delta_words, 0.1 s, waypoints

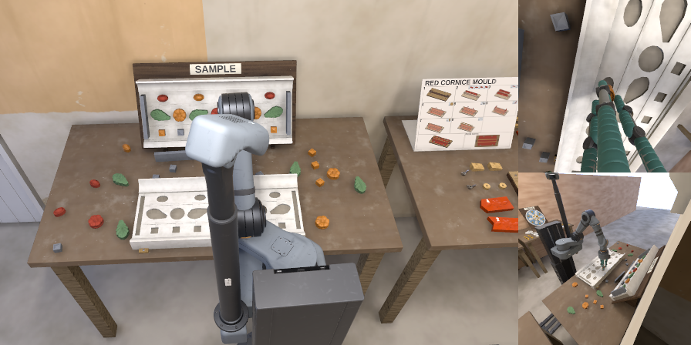R -64 1234 971, 0 100 0, 89 0 -45, 31. Base. Camera 1314, 1 76 64, 100 -2 0

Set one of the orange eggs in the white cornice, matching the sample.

R right 1 down 8 tipaway 0 close 8 B500500500
